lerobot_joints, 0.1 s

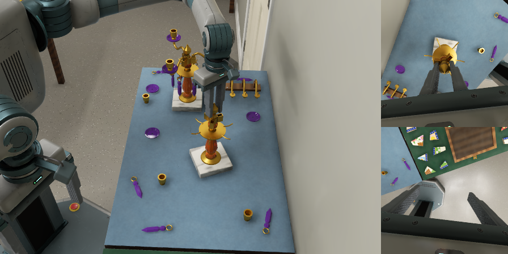R joints 110 47 -88 122 -70 96 -103, 478 -211 1179, 0 0 -100, 0 -100 0, 128. L joints 83 68 -84 117 87 -90 25, 513 394 1000, 0 0 -100, -39 -92 0, 27. Torso joints 767. Base. Camera 893 -414 1821, -35 61 -71, 87 50 0
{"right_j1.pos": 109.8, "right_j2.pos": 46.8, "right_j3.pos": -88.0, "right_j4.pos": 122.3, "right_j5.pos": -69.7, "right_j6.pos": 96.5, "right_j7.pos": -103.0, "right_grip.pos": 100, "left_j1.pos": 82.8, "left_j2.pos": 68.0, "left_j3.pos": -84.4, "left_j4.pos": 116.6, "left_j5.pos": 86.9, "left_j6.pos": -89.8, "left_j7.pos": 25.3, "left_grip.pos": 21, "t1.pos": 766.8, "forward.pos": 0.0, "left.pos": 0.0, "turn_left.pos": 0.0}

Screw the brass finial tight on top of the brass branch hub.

{"right_j1.pos": 109.9, "right_j2.pos": 46.8, "right_j3.pos": -88.0, "right_j4.pos": 122.4, "right_j5.pos": -69.7, "right_j6.pos": 96.5, "right_j7.pos": -102.9, "right_grip.pos": 100, "left_j1.pos": 83.5, "left_j2.pos": 68.4, "left_j3.pos": -85.4, "left_j4.pos": 116.9, "left_j5.pos": 87.0, "left_j6.pos": -89.4, "left_j7.pos": -12.2, "left_grip.pos": 16, "t1.pos": 766.9, "forward.pos": -0.1, "left.pos": 0.1, "turn_left.pos": 0.0}
